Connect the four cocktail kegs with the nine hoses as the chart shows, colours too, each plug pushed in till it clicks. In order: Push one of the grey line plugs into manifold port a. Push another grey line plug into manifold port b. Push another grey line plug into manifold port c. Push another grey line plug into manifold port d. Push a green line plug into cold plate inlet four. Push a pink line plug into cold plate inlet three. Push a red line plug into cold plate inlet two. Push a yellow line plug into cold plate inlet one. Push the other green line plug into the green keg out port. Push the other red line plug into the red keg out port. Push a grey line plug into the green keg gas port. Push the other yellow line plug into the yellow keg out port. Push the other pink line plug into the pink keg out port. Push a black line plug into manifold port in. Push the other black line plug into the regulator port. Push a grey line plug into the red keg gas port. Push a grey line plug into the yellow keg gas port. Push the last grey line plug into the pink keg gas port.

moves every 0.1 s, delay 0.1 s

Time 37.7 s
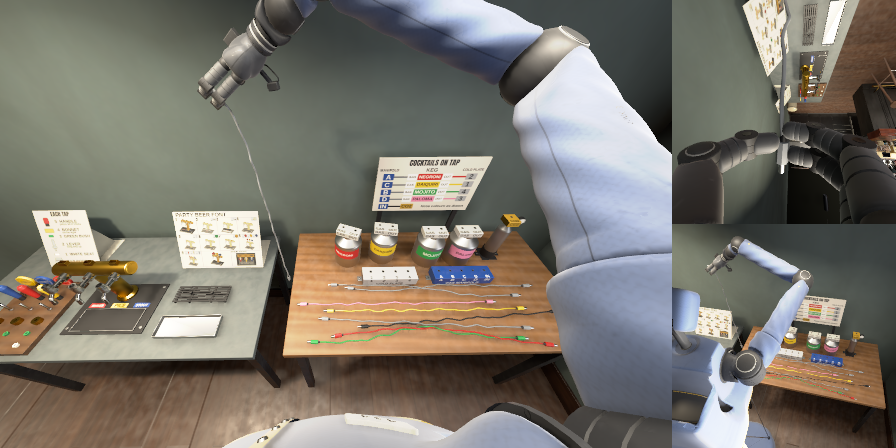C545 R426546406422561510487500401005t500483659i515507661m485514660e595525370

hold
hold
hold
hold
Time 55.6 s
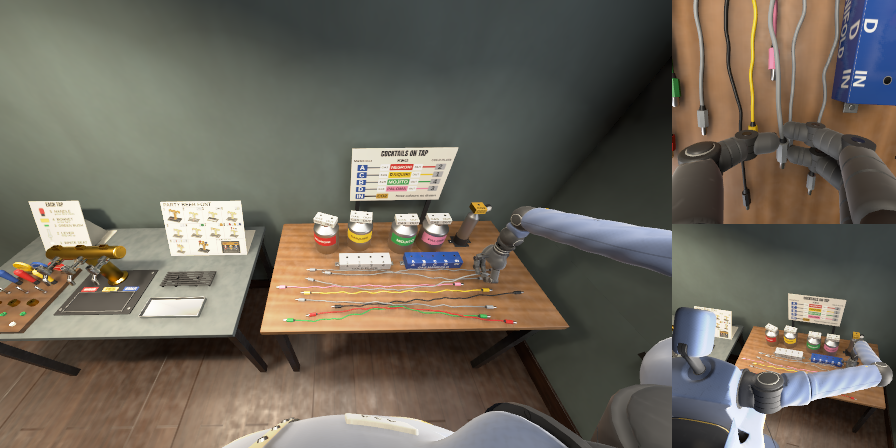C545 R671732401500600500499500600005t500483659i515507662m485515661e678587307

R486498510e490504516 B489487500
R486498509t500507496i500492495m500493497 B489488500
R485498510 B488488499
R486498509t500508496i500491495 B488488500
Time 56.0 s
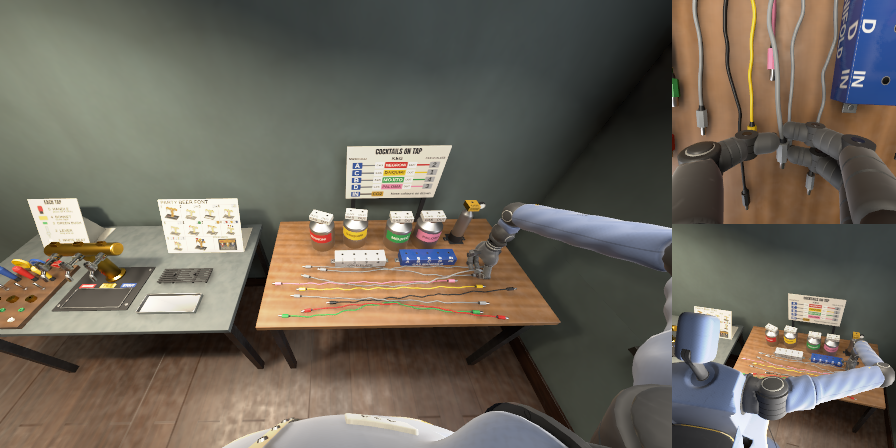C545 R665732405500600500499500600005t500483659i515507662m485514661e675588312

R487497508 B489488500
R486497508t500509496i500490494m500492496 B490489500
R487498509 B490489500
R487498509 B490489500
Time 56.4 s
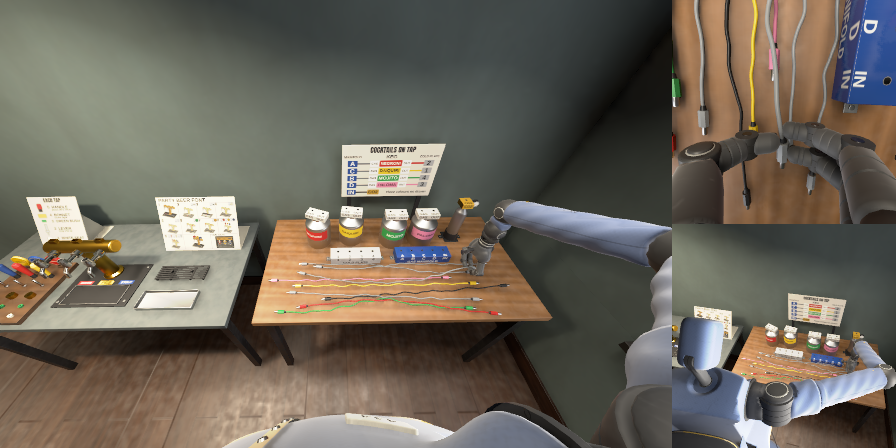C545 R659732410500600500499500600004t500484659i515507662m485515661e672589316

R488498508t500510495i500490494m500491496 B490490500
R488498507 B490490500
R489497507t500511494i500489493m500490495 B491490500
R490497506 B492491500
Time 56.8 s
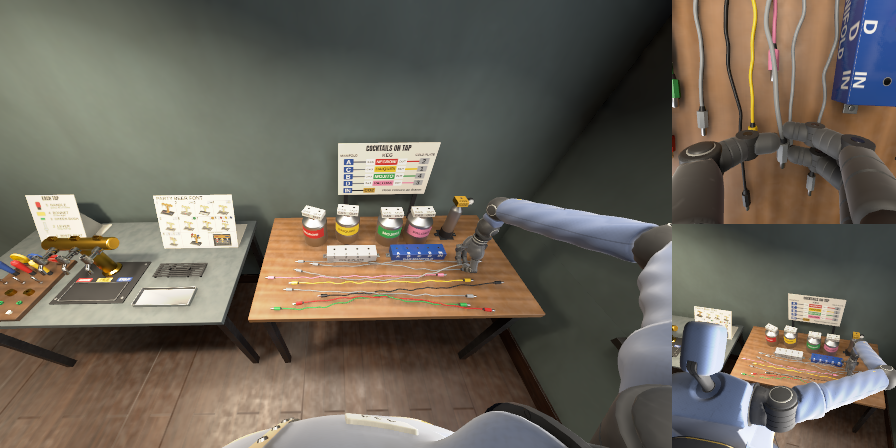C545 R655732413500600500499500600004t500484658i515507662m485515661e670590319

R490498506 B492492499
R489498506t500512494i500488492m500488494 B492492500
R491498505 B493493500
R492498504 B494493500
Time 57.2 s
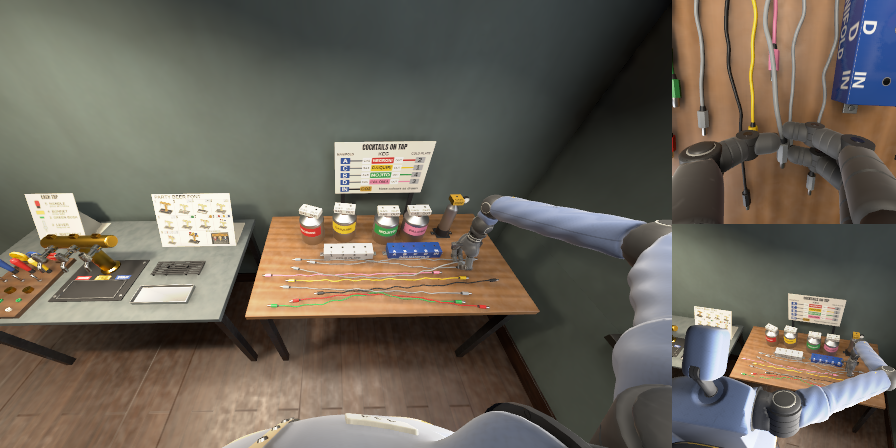C545 R651732417500600500499500600004t500484658i515506662m485515661e667591322

R493498504t500513492i500487491m500487493 B494494500
R493498504 B495495500
R494498503 B495495500
R494498503t500514492i500486491m500486493 B496495500
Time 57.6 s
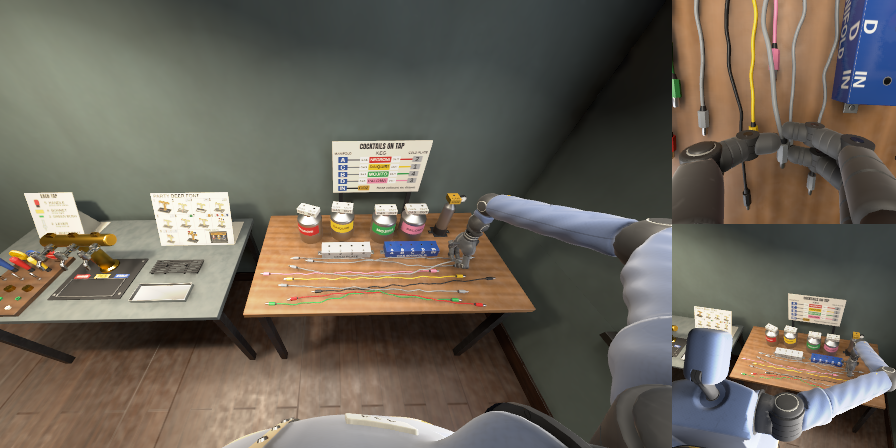C545 R648732419500600500499500600003t500485658i515506662m485515661e666592324

R495498502 B497496500
R496498501t500515491i500486491m500485492 B497497500
R497498500
R498498500t500516490i500485490 B499499500
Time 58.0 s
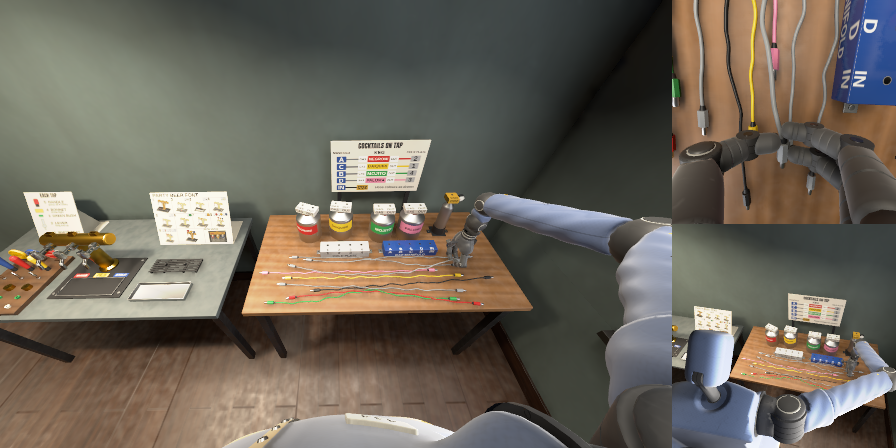C545 R646732420500600500499500600003t500485658i515505661m485515661e665592325

R498498500e494501508
hold
Rt500517490m500484491
hold
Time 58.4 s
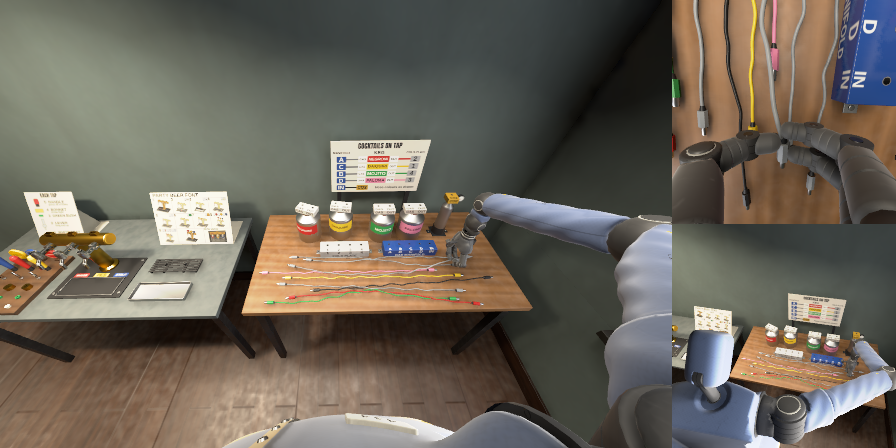C545 R646732420500600500499500600003t500485658i515505661m485515661e664592326

hold
R499483498504503502500
R497470499507506503500
R492465502510508505500
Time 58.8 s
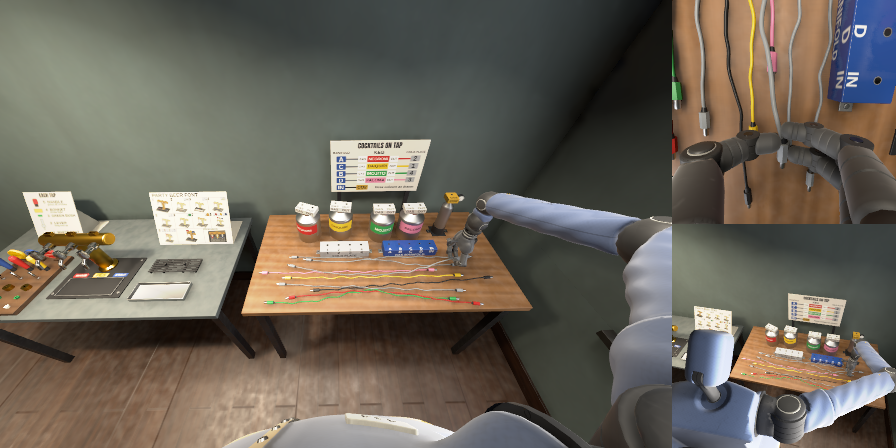C545 R646728420499600504502496600003t500485658i515505661m485515661e667591323

R483468507511509508500t500515491i500486491m500485492
R478476510511510510500t500516490
R473485513511510511500t500517490i500485490m500484491
R472490513511509512500e508504486
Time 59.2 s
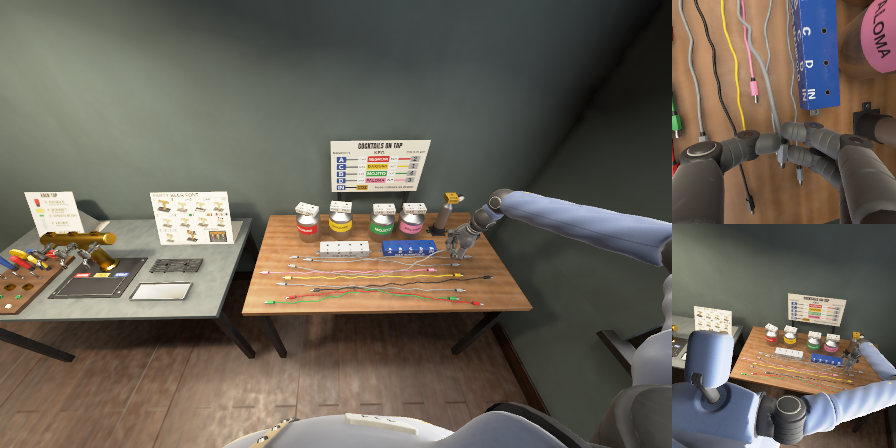C545 R640717424490598518515484597003t500485658i515505661m485515661e676587312

R472492512511509513500
R472492510510509513500
R473493508510508514500
R473493508510508514500
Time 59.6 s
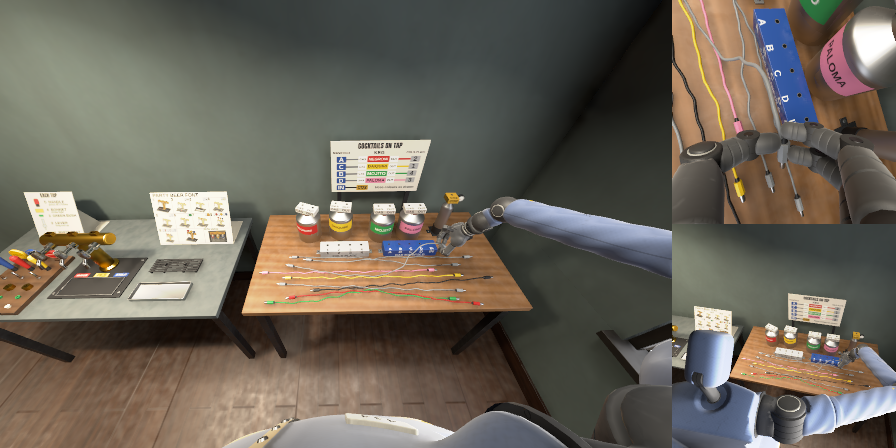C545 R628714430478591534532474591002t500485658i515505661m485515661e679588305

R472493507510508515500
R472493506510507515500
R472493506510507515500
R472494506510507515500e501512491
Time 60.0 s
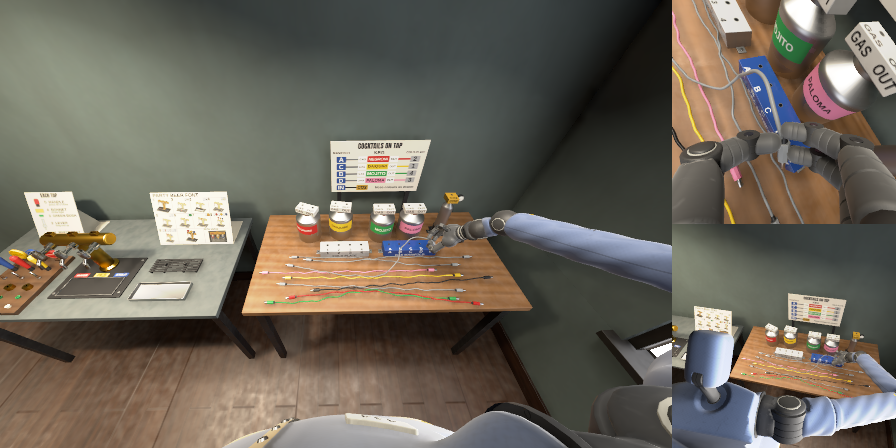C545 R614711434463578550550471582002t500485658i515505661m485515661e682592299

R472494505510507515500
R472494504510507514500
R471494503511507514500
R470494502511507514500
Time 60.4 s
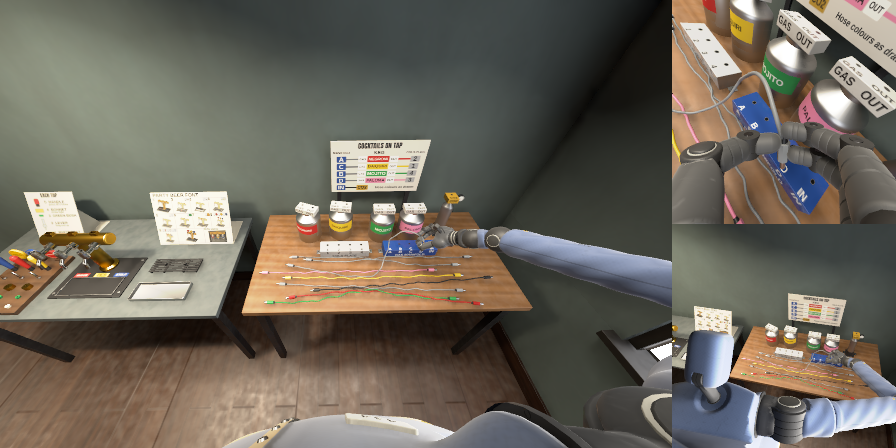C545 R602708437455562564564473572002t500485658i515505661m485515661e682597295

R470494502511508514500
R470495501510509514500
R469495500510509514500
R468495498511508513500e486531499
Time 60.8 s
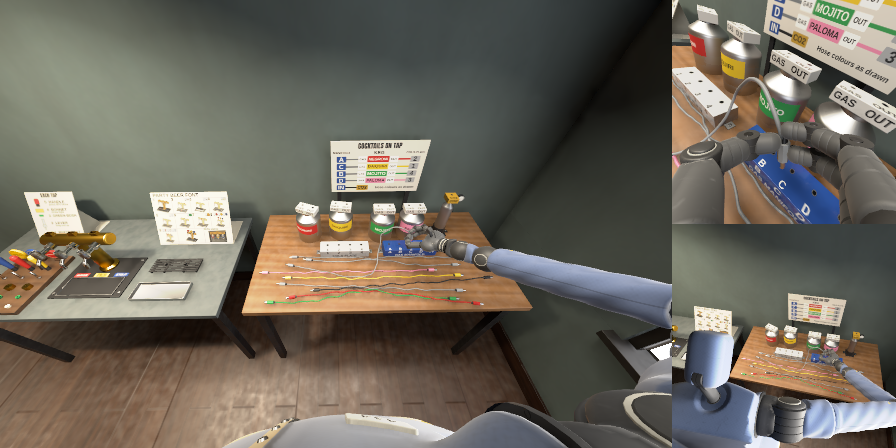C545 R589705439453543577578479560002t500485658i515505661m485515661e680607293

R468498497511508513500e483534501
R469504500510509514500
R471514504509509514500
R477522509509508513500
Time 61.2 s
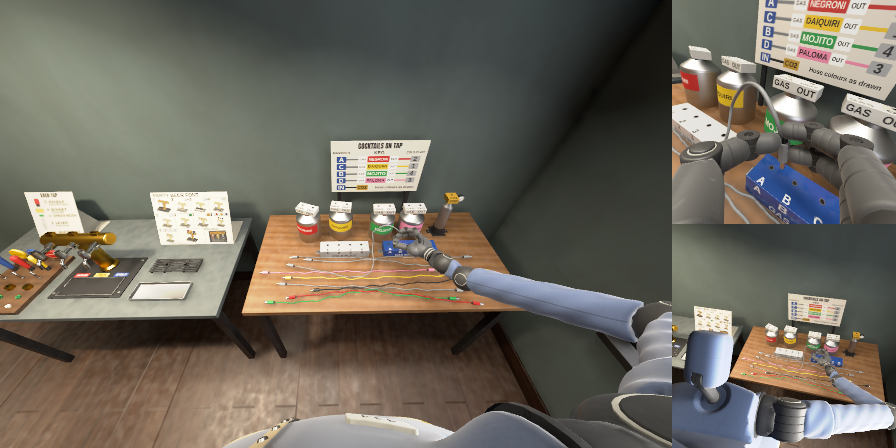C544 R577705439456523587587488547002t500485658i515505661m485515661e673621293

R484529511509507512500
R490527511506505507500
R493522508e476524508
R496511505501501501500e487511507
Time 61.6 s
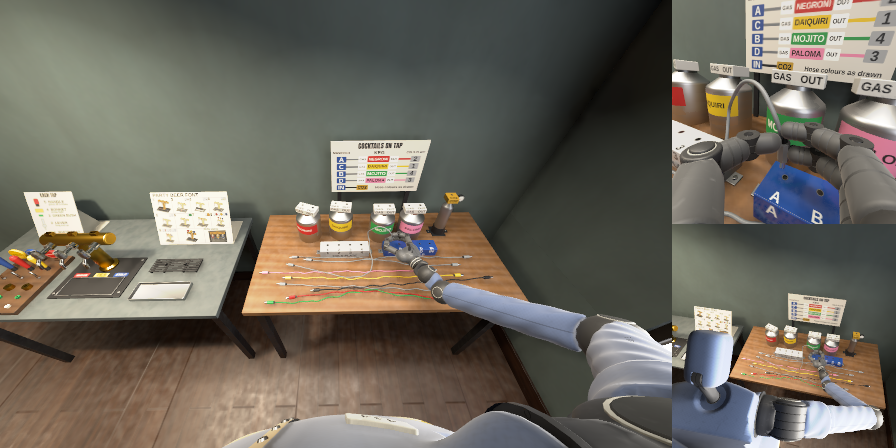C545 R571715444461510591592497540002t500485658i515505661m485515661e659641294

Rt500515491i500486491m500485492
R500500499t500512493i500489493m500487494
hold
hold
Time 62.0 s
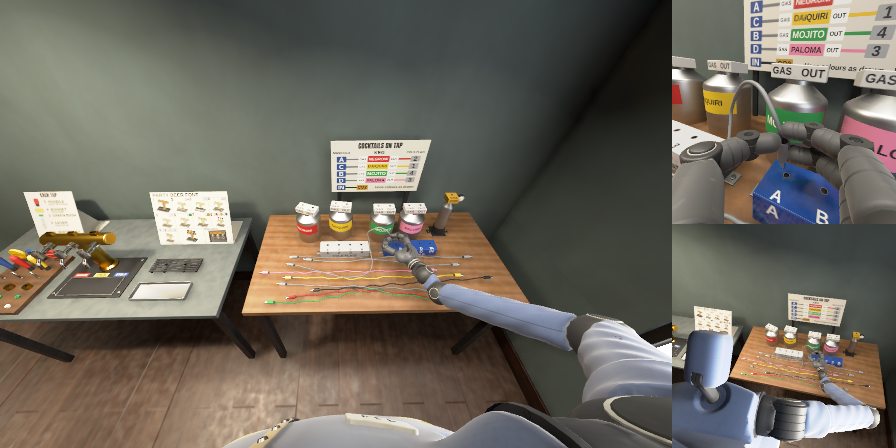C545 R571718445461508592592497539003t500485658i515505662m485515661e656643296

hold
hold
hold
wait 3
R501501502497500500500
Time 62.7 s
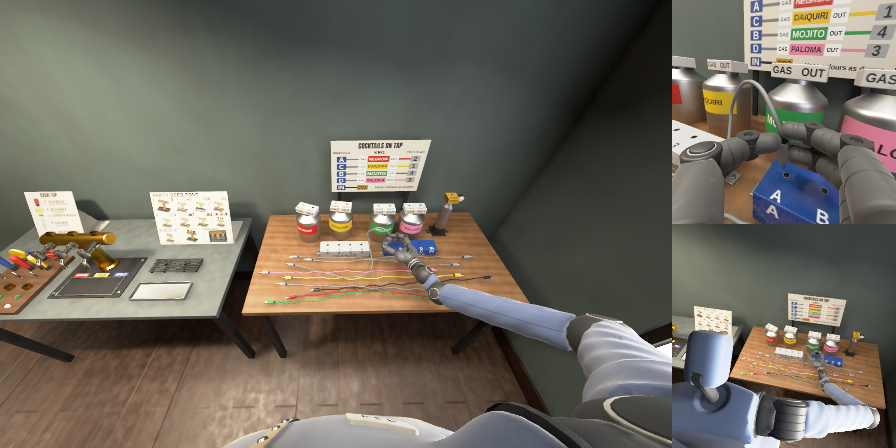C545 R571718445461508592592497539003t500485658i515505662m485515661e656643296

R502504506493500500500
R502505508492500500500t500513493i500488492m500487493
R501504506493500499500t500514491i500486491m500485492
R500501503495500499500t500514492i500487491m500486492
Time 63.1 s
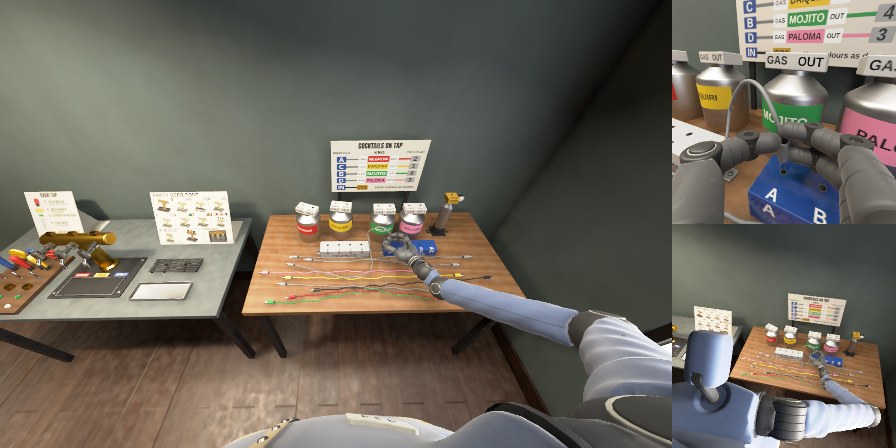C545 R572720448461515591592500539003t500485658i515505662m485515661e657641297

R499498501498500500500i500486491m500485492
Ri500487491m500486492
Rt500512493i500488492m500487493
hold
hold
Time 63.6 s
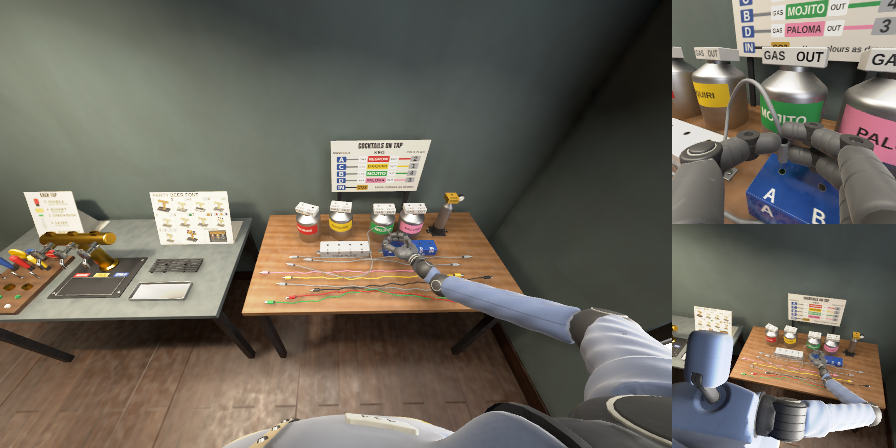C545 R572721449462519590592502539003t500485658i515505662m485515661e657640298

R498501499
R498503500
R498504500
R499504499
R499504498
